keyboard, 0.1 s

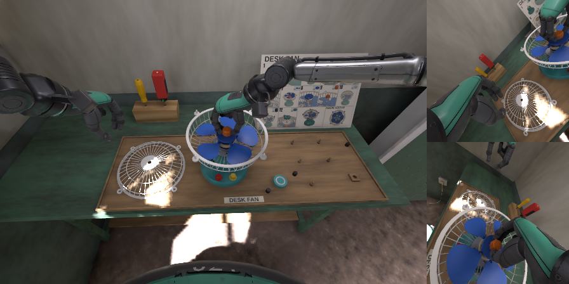R 40 398 380, 1 100 0, -93 1 37, 23, tips 15 27 124, 24 64 125, 6 65 126, -10 40 66, -21 39 59. L -253 339 322, 0 100 0, -22 0 -98, 23, tips 15 -28 124, 24 -66 125, 7 -65 126, -10 -40 66, -21 -39 60. Base. Head 0 49. Camera 1428, 0 77 64, 100 0 0

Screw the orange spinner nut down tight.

R> s1 e7 x16 index 0 -1 0 middle 0 -1 0 ring 0 0 -1 L> x1
